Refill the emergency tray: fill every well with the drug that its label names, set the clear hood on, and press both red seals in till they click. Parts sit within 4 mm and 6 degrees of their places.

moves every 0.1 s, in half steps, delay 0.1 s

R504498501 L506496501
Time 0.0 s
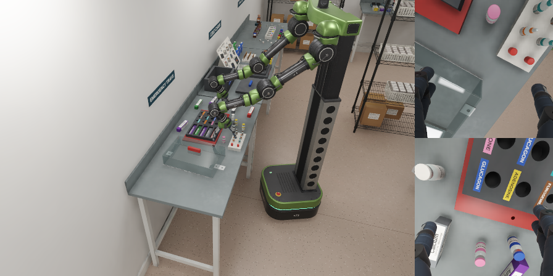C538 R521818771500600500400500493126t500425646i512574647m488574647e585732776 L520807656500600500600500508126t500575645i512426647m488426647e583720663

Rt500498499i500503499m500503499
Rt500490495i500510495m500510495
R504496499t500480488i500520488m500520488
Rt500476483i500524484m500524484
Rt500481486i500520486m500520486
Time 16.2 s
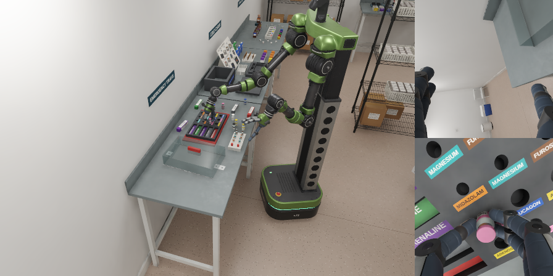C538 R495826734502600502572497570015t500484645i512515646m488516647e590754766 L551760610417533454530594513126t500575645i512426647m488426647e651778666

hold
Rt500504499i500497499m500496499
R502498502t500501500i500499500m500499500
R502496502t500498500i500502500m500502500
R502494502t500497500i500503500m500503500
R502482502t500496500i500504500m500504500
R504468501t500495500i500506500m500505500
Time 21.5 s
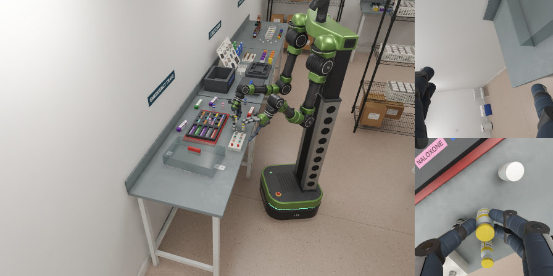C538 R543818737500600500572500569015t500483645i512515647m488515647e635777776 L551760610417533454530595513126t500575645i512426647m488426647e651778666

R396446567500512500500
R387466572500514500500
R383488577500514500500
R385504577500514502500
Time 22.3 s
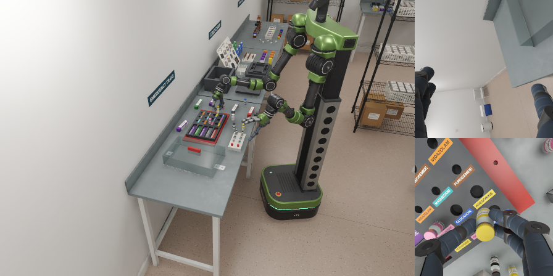C538 R507814759501600499582500558015t500483645i512515647m488515647e606767777 L551760610417533454530594513126t500575645i512426647m488426647e651778666

R486532513500502502500
hold
R502504500
hold
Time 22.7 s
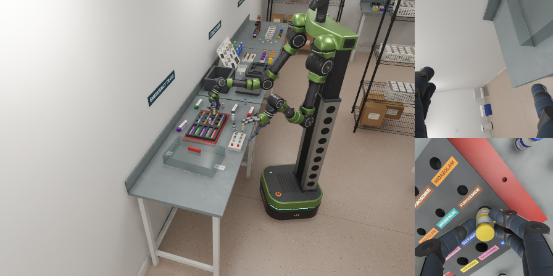C538 R504819762500600499583500556015t500483645i512515647m488515647e605767778 L551760610417533454530594513126t500575645i512426647m488426647e651778666

hold
hold
R502500500502500500500
R504502499506500499500
R506506499
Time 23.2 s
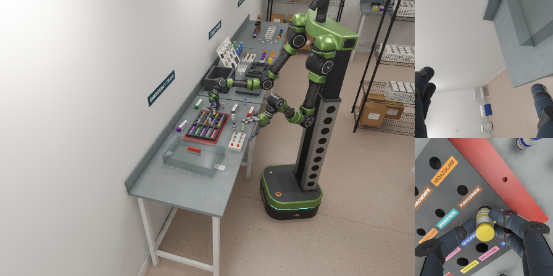C538 R504820762500600500583500556015t500483645i512515647m488515647e605767778 L551760610417533454530594513126t500575645i512426647m488426647e651778666

R504508499504500501500
R504512499
R502512500
R502512502500500500500
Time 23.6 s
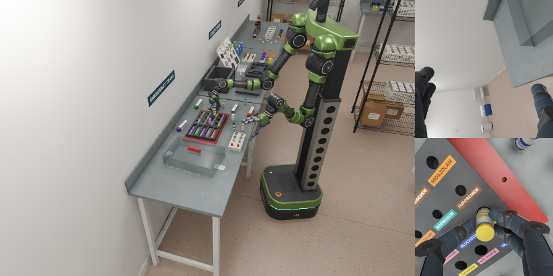C538 R504821762500600502583499556015t500483645i512515647m488515647e606767777 L551760610417533454530594513126t500575645i512426647m488426647e651778666

R502510502
R502510502
R502510500
R502512500
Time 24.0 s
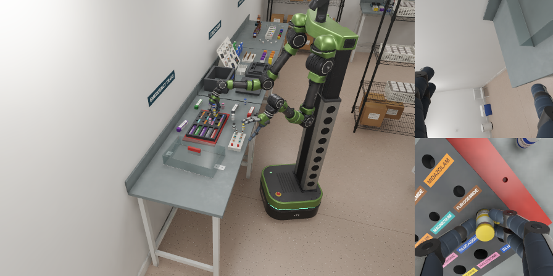C538 R504824762500600502583499556015t500483645i512515647m488515647e605767777 L551760610417533454530594513126t500575645i512426647m488426647e651778666

R502512500
R502508502
R502504502
hold
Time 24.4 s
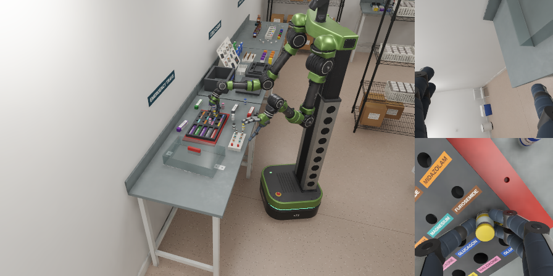C538 R504825762500600502583499556015t500483645i512515647m488515647e605767777 L551760610417533454530594513126t500575645i512426647m488426647e651778666

hold
Rt500505499i500497499m500497499
R502498500t500500501i500500501m500500501
Rt500498500i500502500m500501500
R502494500t500497500i500503500m500503500
R502484502t500496499i500504499m500504499
R502468502t500495500i500507500m500506500
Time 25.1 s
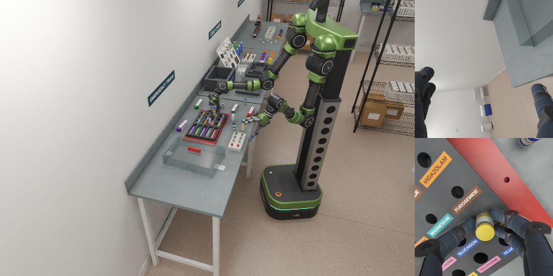C538 R504825761500600502583499556021t500480646i512518647m488518647e605767777 L551760610417533454530594513126t500575645i512426647m488426647e651778666

R502440502t500497500i500505500m500505500
R501420508
R499426543500504500500
R498450584498508500500
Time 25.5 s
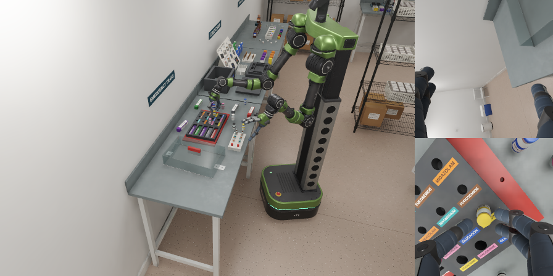C538 R504814763500600502583499556029t500477646i512523647m488523647e605767778 L551760610417533454530595513126t500575645i512426647m488426647e651778666

R500480616498510498500
R500500628496510499500
R501516622498508500500
R500528606498508500500
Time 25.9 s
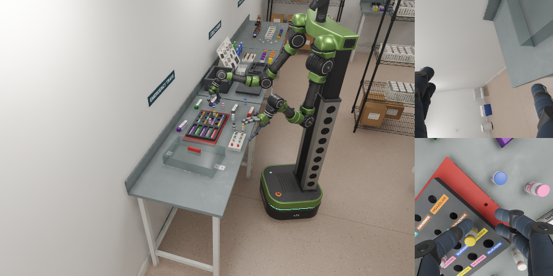C538 R504812783500600500586500551029t500477646i512523647m488523647e605766785 L551760610417533454530594513126t500575645i512426647m488426647e651778666

R501534573
R500534545500504500500
R501524520
hold
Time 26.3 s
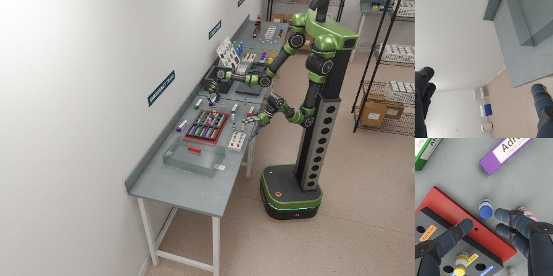C538 R504818793500600500587500549029t500477646i512523647m488523647e604766788 L551759610417533454530595513126t500575645i512426647m488426647e651778666

hold
hold
hold
R502510500
R502522502
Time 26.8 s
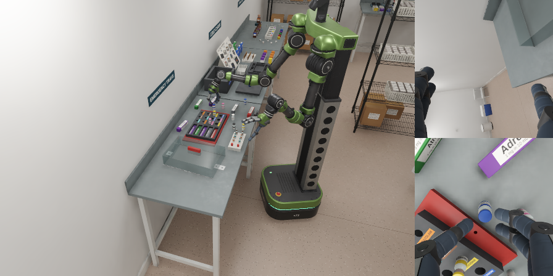C538 R504819793500600500587500549029t500477646i512523647m488523647e604766788 L551759610417533454530595513126t500575645i512426647m488426647e651778666

R502538502
R502548502
R502548500
R502540500
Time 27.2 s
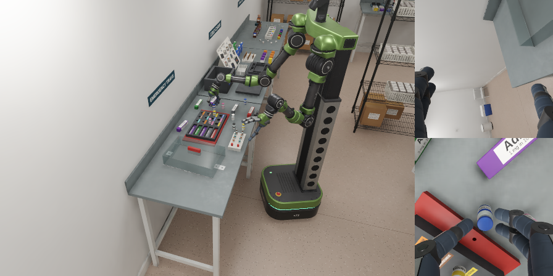C538 R504826794500600500587500549029t500477646i512523647m488523647e604766788 L551760610417533454530594513126t500575645i512426647m488426647e651778666

R502522500
R502510500
hold
hold
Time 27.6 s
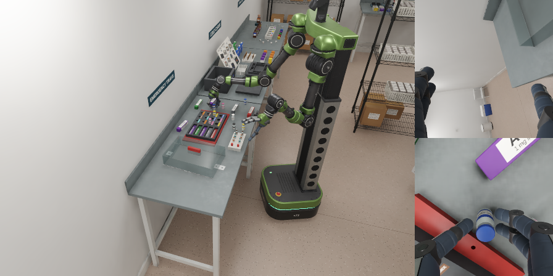C538 R504830793500600500587500549029t500477646i512523647m488523647e604766788 L551759610417533454530595513126t500575645i512426647m488426647e651778666

hold
Rt500504500i500495500m500495500
Rt500505500i500494500m500494500
Rt500505500i500494500
Rt500505500i500494500m500494500
Rt500505500i500494500m500494500
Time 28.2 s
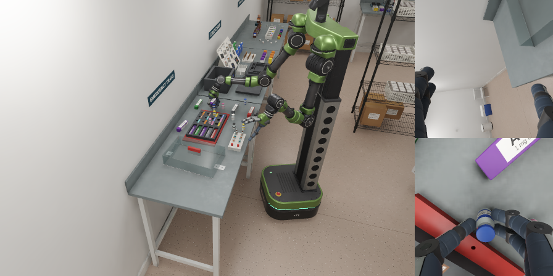C538 R504830793500600500587500549018t500482646i512517647m488517647e604766788 L551760610417533454530594513126t500575645i512426647m488426647e651778666

Rt500501500i500497500m500499500
Rt500504498i500497498m500497498
Rt500507497i500495497m500495497
R500496500t500510496i500493497m500493497
R502484500
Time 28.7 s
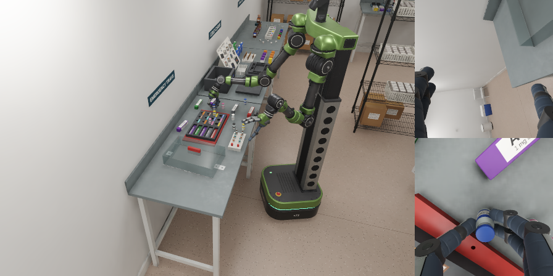C538 R504830793500600500587500549016t500483645i512515647m488516647e604766788 L551760610417533454530594513126t500575645i512426647m488426647e651778666

R502468500
R505444495t500508497m500493498
R507424484
R517416458
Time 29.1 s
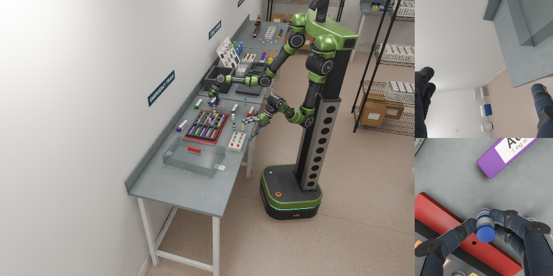C538 R504824793500600500587500549015t500483645i512515647m488516647e605766788 L551759610417533454530595513126t500575645i512426647m488426647e651778666

R527422432
R537440408
R541460395
R543484387
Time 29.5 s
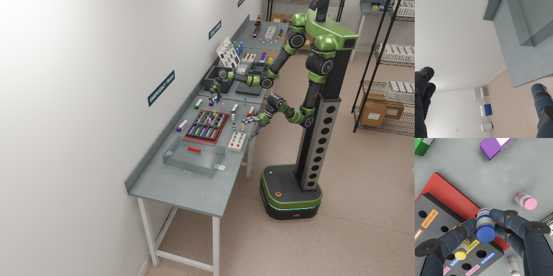C538 R508812782500600500587500549015t500484645i512516647m488516647e610769783 L551759610418533454530595513126t500575645i512426647m488426647e651778666

R543504387
R539526398
R532540417
R521546446
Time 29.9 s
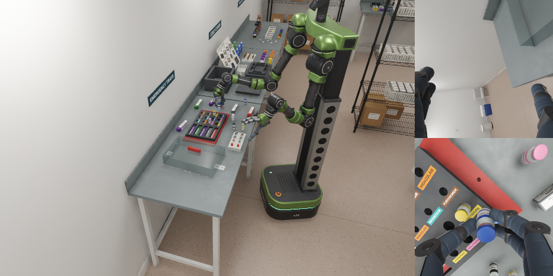C538 R515813763500600501587500549015t500484645i512516647m488516647e616772778 L551760610418533454530594513126t500575645i512426647m488426647e651778666

R513544469
R506530489
hold
hold
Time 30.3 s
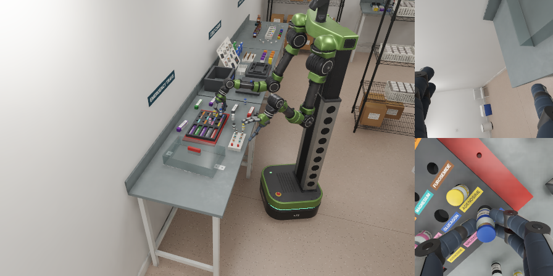C538 R517820758500600500587500549015t500484645i512516647m488516647e617772777 L551760610417533454530594513126t500575645i512426647m488426647e651778666

hold
hold
R502498500
R502502500502500498500
R502506500501500496500
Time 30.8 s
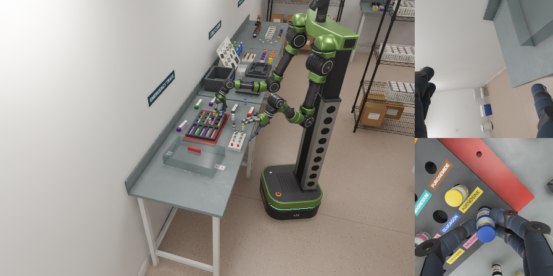C538 R517820757500600500587499549015t500484645i512516647m488516647e617772777 L551760610417533454530594513126t500575645i512426647m488426647e651778666

R502508502501500496500
R502510502
R502510502
R502512500
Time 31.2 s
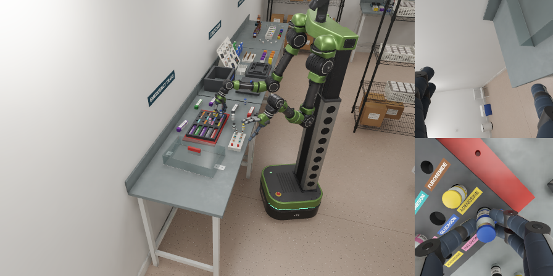C538 R517822758502600501587497549015t500484645i512516647m488516647e616772777 L551760610417533454530594513126t500575645i512426647m488426647e651778666

R502510500
R502512500
R502512502
R502512502
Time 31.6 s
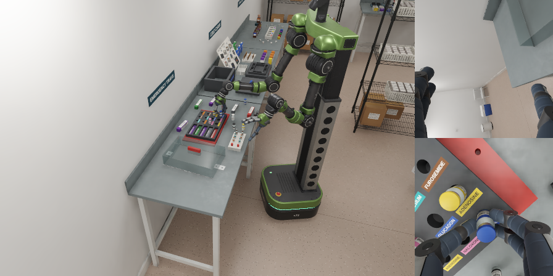C538 R517824757502600501587497549015t500484645i512516647m488516647e617772776 L551760610417533454530594513126t500575645i512426647m488426647e651778666

R502510502
R502508500
hold
hold
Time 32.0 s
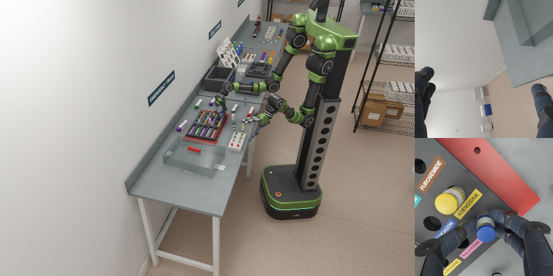C538 R517826757502600501587497549015t500484645i512516647m488516647e617772776 L551760610417533454530594513126t500575645i512426647m488426647e651778666

hold
R502498502t500506498i500494498m500494498
R502496502t500502499i500498499m500498499
Rt500499500i500501500m500501500
R500492502t500498500i500502500m500502500
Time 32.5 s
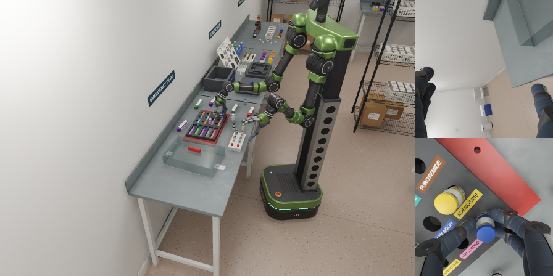C538 R517826757502600501587497549017t500482645i512516647m488517647e617772777 L551760610417533454530594513126t500575645i512426647m488426647e651778666

R500482502t500497500i500504500m500504500
R500466502t500496500i500504500m500504500
R502440502t500495500i500505500m500505500
R509420507t500497500m500503500
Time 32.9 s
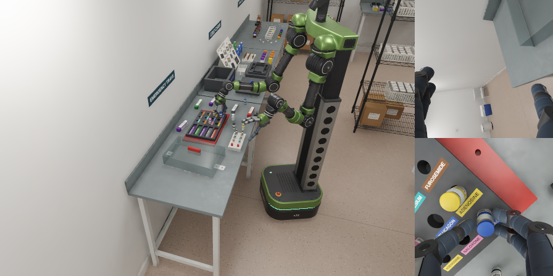C538 R517821758502600501587497549025t500478645i512520647m488521647e616772777 L551760610417533454530594513126t500575645i512426647m488426647e651778666

R534422531
R561442560
R583466583500500500500
R593480593
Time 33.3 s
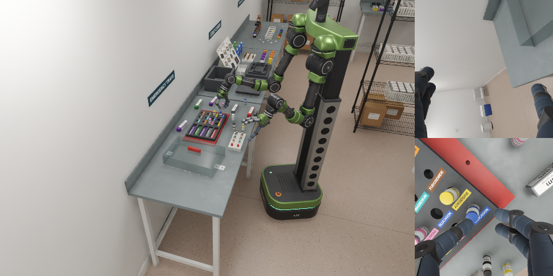C538 R524810765502600501587498549029t500477645i512522647m488523647e623774779 L551760610417533454530594513126t500575645i512426647m488426647e651778666

R596490595
R594496595500500500500t500499500
R594500595
R594502595500500500500
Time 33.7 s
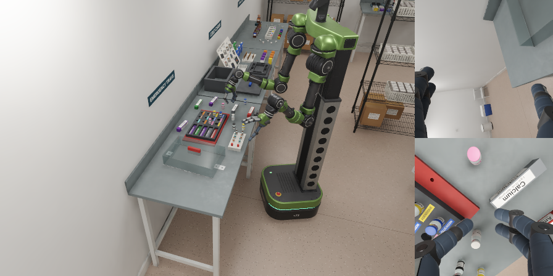C538 R540809782501600501587499549029t500476645i512523647m488523647e637778782 L551759610417533454530595513126t500575645i512426647m488426647e651778666

R593506593
R593508593500500502500
R593514593
R593518593
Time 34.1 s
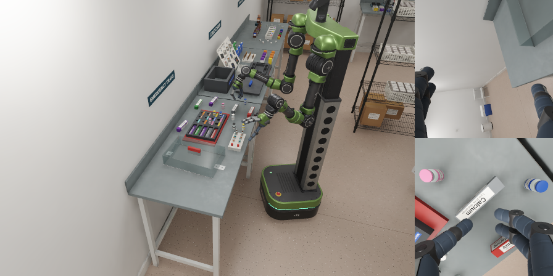C538 R556810798500600500587500549030t500476645i512523647m488523647e650778781 L551759610417533454530595513126t500575645i512426647m488426647e651778666

R586526587500500500500
R576530576
R556534555
R537534536
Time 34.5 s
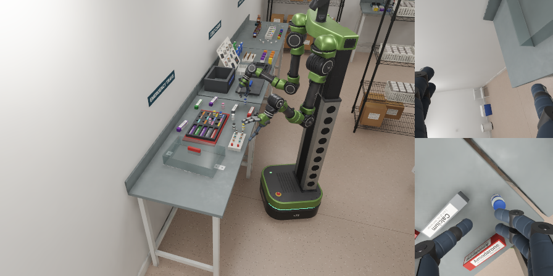C538 R569815811500600500587500549030t500476645i512523647m488523647e657778777 L551759610417533454530595513126t500575645i512426647m488426647e651778666

R519524517
hold
R504504501
hold
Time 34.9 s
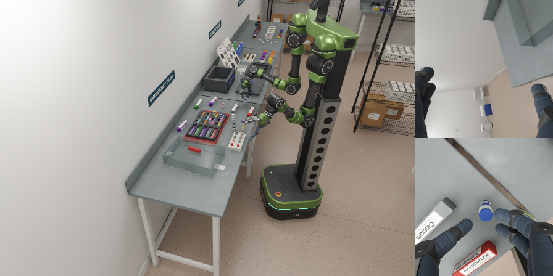C538 R571818813500600500587500549030t500476645i512523647m488523647e658778776 L551760610417533454530594513126t500575645i512426647m488426647e651778666

hold
R502510502
R501522504
R503540504
R500550502
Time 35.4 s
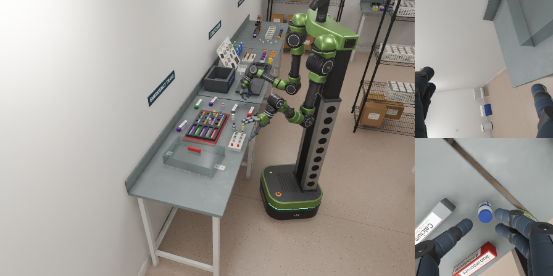C538 R571821814500600500587500549030t500476645i512523647m488523647e658778776 L551759610417533454530595513126t500575645i512426647m488426647e651778666

R502550500
R502540500
R502524500
hold
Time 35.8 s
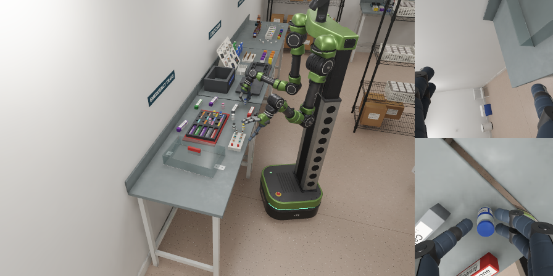C538 R571829814500600500587500549030t500476645i512523647m488523647e659778776 L551760610417533454530594513126t500575645i512426647m488426647e651778666

hold
hold
hold
Rt500504500i500494500m500495500
hold
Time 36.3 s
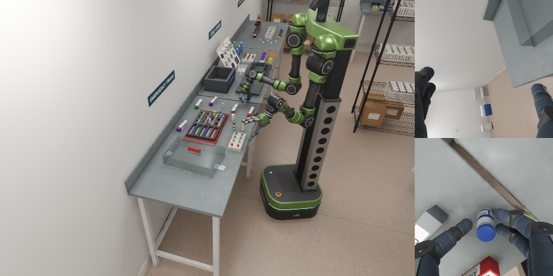C538 R571830814500600500587500549028t500477645i512522647m488522647e659778776 L551760610417533454530595513126t500575645i512426647m488426647e651778666

Rt500504500m500495500
Rt500504501i500494500m500494500
Rt500504501i500494500m500494500
Rt500505500i500494500m500494500
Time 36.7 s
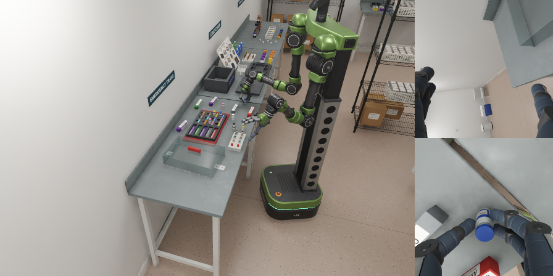C538 R571829814500600500587500549017t500481646i512515647m488516647e659778776 L551759610417533454530595513126t500575645i512426647m488426647e651778666

Rt500502499i500498499m500498499
Rt500506497i500496498m500496498
Rt500509496i500494497m500494497
Rt500510496i500493497m500493497
R502490500
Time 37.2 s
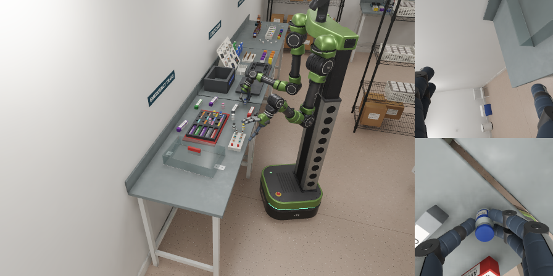C538 R571830814500600500587500549015t500482645i512514647m488515647e659778776 L551760610417533454530594513126t500575645i512426647m488426647e651778666

R502476500
R497452496i500493497
R490428490
R471416475
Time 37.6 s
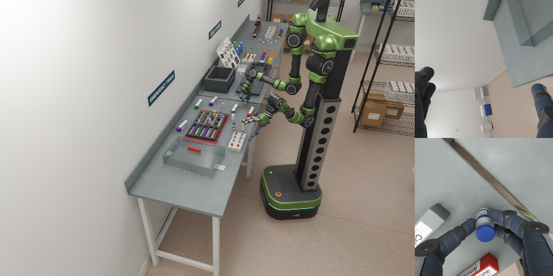C538 R571825813500600500587500549015t500483645i512514647m488515647e658778776 L551759610417533454530595513126t500575645i512426647m488426647e651778666

R449416454
R430428433
R417442421
R410454416
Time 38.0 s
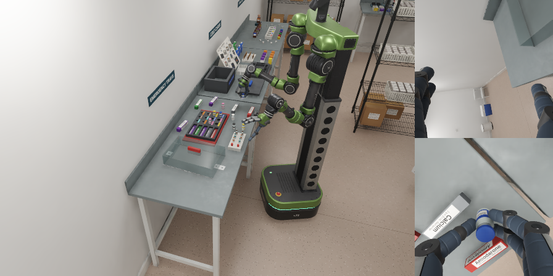C538 R562811805500600500587500549015t500483645i512514646m488515647e652778780 L551759610417533454530595513126t500575645i512426647m488426647e651778666

R408466413
R407474411
R405480411
R405484411
